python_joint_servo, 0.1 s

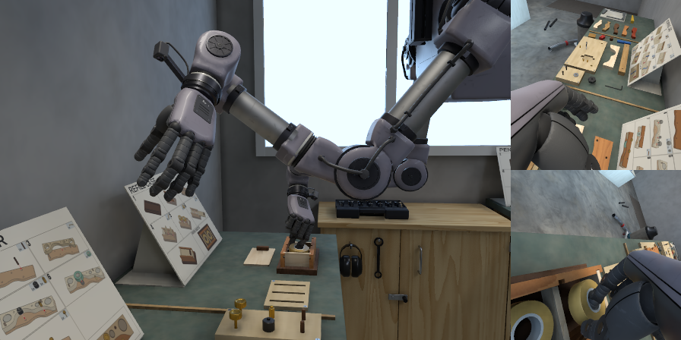R joints 1 5 101 45 -99 -121, 398 -193 66, 36 14 -92, -51 86 -7, 2, tips 16 35 124, 21 59 125, 5 45 63, -12 43 56, -28 41 50. L joints 33 5 94 -35 -108 118, 572 420 366, 63 13 -77, 49 -84 25, 96, tips 15 12 123, 26 -105 124, 5 -106 125, -16 -106 122, -40 -102 103. Torso joints 668. Base. Camera 315 1000 439, 16 -98 -13, -99 -16 -2
right.servo_j([0.011, 0.095, 1.757, 0.782, -1.726, -2.110])
right.gripper.move(0.002)
right.move_thumb(0.016, 0.035, 0.124)
right.move_index(0.021, 0.059, 0.125)
right.move_middle(0.005, 0.045, 0.063)
right.move_ring(-0.012, 0.043, 0.056)
right.move_little(-0.028, 0.041, 0.050)
left.servo_j([0.574, 0.079, 1.649, -0.613, -1.879, 2.067])
left.gripper.move(0.096)
left.move_thumb(0.015, 0.012, 0.123)
left.move_index(0.026, -0.105, 0.124)
left.move_middle(0.005, -0.106, 0.125)
left.move_ring(-0.016, -0.106, 0.122)
left.move_little(-0.040, -0.102, 0.103)
torso.move(0.668)
base.move(0.000, 0.000, 0.000)

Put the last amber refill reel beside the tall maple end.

right.servo_j([0.011, 0.093, 1.738, 0.778, -1.714, -2.122])
right.gripper.move(0.001)
right.move_thumb(0.019, 0.049, 0.120)
right.move_index(0.020, 0.045, 0.120)
